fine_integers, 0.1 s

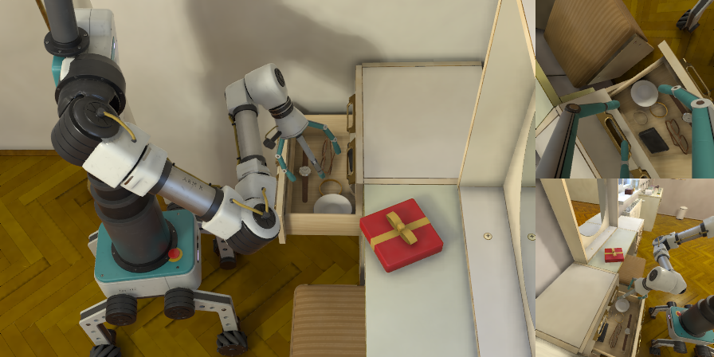R 526 -20 217, 37 -27 -89, -20 91 -36, 103, tips 0 -18 199, 68 39 199, -68 39 199. Camera 437 -1070 1566, -3 61 -79, 99 -7 -9
52570,-2019,21659,-3756,27329,-4661,10312,0,-1759,19915,6771,3900,19935,-6771,3901,19934

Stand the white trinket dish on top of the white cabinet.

52706,-2085,20573,-4037,27377,-5238,10361,0,-1748,19917,6781,3897,19930,-6780,3897,19931
